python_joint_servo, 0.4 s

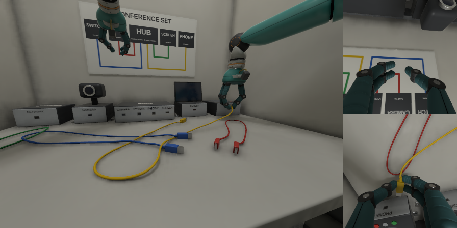R joints 115 94 -96 87 105 -80 -53, 523 -467 918, 4 -1 -100, 37 93 0, 8, tips 0 -13 145, 12 12 146, -12 13 146. L joints 131 29 -76 56 58 -66 -34, 761 -45 1150, 83 -8 -55, 11 99 3, 20, tips 0 19 145, 12 -18 147, -12 -18 147. Torso joints 403. Base. Head -24 12. Camera 183 -38 984, 89 -40 -21, -41 -91 0
right.servo_j([2.001, 1.636, -1.667, 1.512, 1.826, -1.388, -0.917])
right.gripper.move(0.008)
right.move_thumb(0.000, -0.013, 0.145)
right.move_index(0.012, 0.012, 0.146)
right.move_middle(-0.012, 0.013, 0.146)
left.servo_j([2.284, 0.503, -1.326, 0.984, 1.019, -1.158, -0.593])
left.gripper.move(0.020)
left.move_thumb(0.000, 0.019, 0.145)
left.move_index(0.012, -0.018, 0.147)
left.move_middle(-0.012, -0.018, 0.147)
torso.move(0.403)
base.move(0.000, 0.000, 0.000)
head.move(-0.420, 0.211)

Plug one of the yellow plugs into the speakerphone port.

right.servo_j([1.902, 1.641, -1.641, 1.321, 1.844, -1.342, -1.411])
right.gripper.move(0.000)
right.move_thumb(0.000, 0.004, 0.136)
right.move_index(0.012, -0.002, 0.140)
right.move_middle(-0.012, -0.001, 0.140)
left.servo_j([2.284, 0.503, -1.327, 0.982, 1.019, -1.158, -0.593])
left.move_thumb(0.000, 0.019, 0.146)
head.move(-0.417, 0.211)
